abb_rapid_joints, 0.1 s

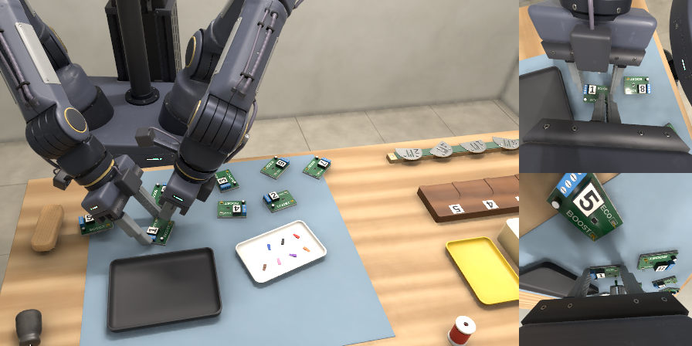R joints -34 44 -9 97 31 31 103, 467 111 17, 10 55 -83, -98 18 0, 54. L joints 13 29 18 98 -4 59 -94, 454 142 41, -8 -42 -90, -98 19 0, 3. Torso joints 383. Camera 1014 278 636, -75 3 -67, 1 100 4
T_ROB_R: MoveAbsJ [-34.5,44.3,-9.3,96.5,30.6,31.3,102.6], vmax, fine, tool0;
T_ROB_R: g_MoveTo 53.8;
T_ROB_L: MoveAbsJ [12.5,28.8,18.1,98.0,-3.9,58.9,-94.1], vmax, fine, tool0;
T_ROB_L: g_MoveTo 3.2;
Set_torso [382.5];

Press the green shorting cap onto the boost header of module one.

T_ROB_R: MoveAbsJ [-34.5,44.4,-9.3,96.5,30.6,31.3,102.6], vmax, fine, tool0;
T_ROB_R: g_MoveTo 42.9;
T_ROB_L: MoveAbsJ [12.7,29.2,17.9,98.3,-4.0,58.2,-94.2], vmax, fine, tool0;
T_ROB_L: g_MoveTo 0.4;
